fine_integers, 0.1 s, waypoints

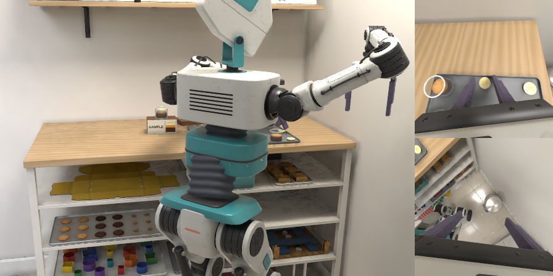R 340 -399 234, 0 0 -100, 0 -100 0, 128. L 676 67 43, 41 -28 -87, -56 -83 0, 50. Base. Camera -1274 -777 560, 81 53 -27, 55 -84 1
33967,-39917,23397,31414,-5,4,12800,67578,6682,4298,27735,-8428,7354,4989,0,0,0

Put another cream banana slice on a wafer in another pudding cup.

33970,-39918,23393,31416,-5,3,12800,67636,6568,2995,27732,-8427,7352,4989,-3,1,-5
